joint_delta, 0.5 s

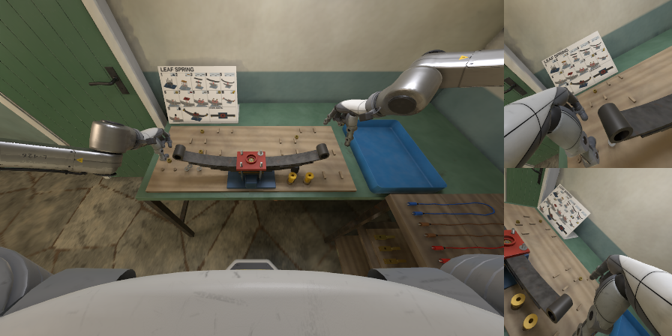R joints 100 86 -112 112 -100 32 -145, 569 -294 278, 0 0 -100, 94 34 0, 69, tips 9 -7 133, 16 109 135, 7 47 81, -11 43 71. L joints 78 85 -117 125 13 -35 111, 566 332 176, 3 -16 -99, -100 -4 -2, 19, tips 16 -26 123, 17 -76 124, 7 -47 80, -11 -43 71. Torso joints 803. Base. Head 0 55. Camera 127 1 691, 57 0 -82, 0 -100 0

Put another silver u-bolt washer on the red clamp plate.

R501500499500501500499501t500500500m500500500r500500500 L331399564358324529630501t500500500i500500501m500500500r500500500 B500500500
